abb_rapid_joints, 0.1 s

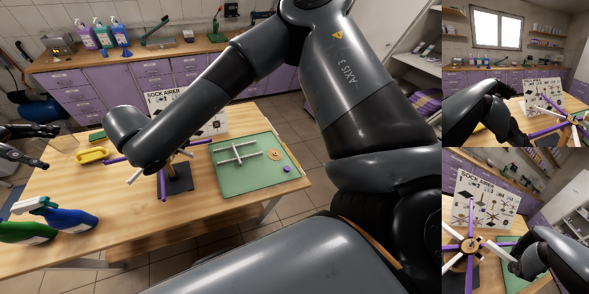R joints 110 37 -99 123 82 -94 152, 468 1 311, 1 -1 -100, 69 -73 2, 5, tips 17 35 123, 24 57 125, 6 57 124, -14 42 56. L joints -6 72 17 114 107 -52 18, 538 334 378, 7 -69 -72, -99 7 -16, 96, tips 17 13 122, 29 -106 123, 6 -107 125, -18 -107 121. Torso joints 848. Base. Head -20 52. Camera 121 -24 716, 58 -21 -78, -34 -94 0
T_ROB_R: MoveAbsJ [110.0,37.0,-99.4,122.8,82.3,-94.3,152.0], vmax, fine, tool0;
T_ROB_R: g_MoveTo 5.0;
T_ROB_R: Set_thumb [16.6,35.4,123.1];
T_ROB_R: Set_index [24.4,56.8,124.9];
T_ROB_R: Set_middle [5.6,57.0,124.4];
T_ROB_R: Set_ring [-13.5,42.3,56.3];
T_ROB_L: MoveAbsJ [-6.4,72.4,17.1,113.6,107.3,-51.7,18.0], vmax, fine, tool0;
T_ROB_L: g_MoveTo 96.0;
T_ROB_L: Set_thumb [16.9,12.6,122.0];
T_ROB_L: Set_index [29.1,-106.0,123.5];
T_ROB_L: Set_middle [5.6,-106.9,124.6];
T_ROB_L: Set_ring [-18.0,-107.0,121.0];
Set_torso [847.7];
Set_base [0.0,0.0,0.0];
Set_head [-20.0,51.6];

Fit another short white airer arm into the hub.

T_ROB_R: MoveAbsJ [108.8,34.4,-100.1,121.1,82.3,-94.3,154.5], vmax, fine, tool0;
T_ROB_R: g_MoveTo 0.0;
T_ROB_R: Set_thumb [18.6,50.2,118.1];
T_ROB_R: Set_index [23.4,48.3,121.9];
T_ROB_R: Set_middle [5.6,49.6,120.7];
T_ROB_R: Set_ring [-13.4,42.3,56.2];
T_ROB_L: MoveAbsJ [-6.4,72.4,17.0,113.7,107.2,-51.6,18.1], vmax, fine, tool0;
Set_base [0.2,0.0,0.0];
